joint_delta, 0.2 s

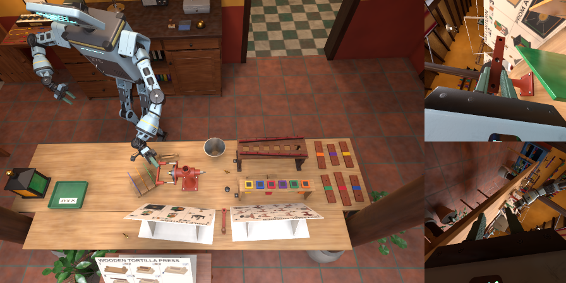R joints 35 77 -56 118 -37 32 126, 334 -220 121, 18 89 -41, -62 43 65, 44. L joints 66 46 -66 57 -28 -72 -159, 618 636 170, 48 88 2, 0 2 -100, 24. Torso joints 479. Base. Camera 1055 1208 1454, -47 -22 -86, -35 93 -5

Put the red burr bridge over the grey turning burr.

R499500500500501500499500 L498506500502498502504477 B500500500
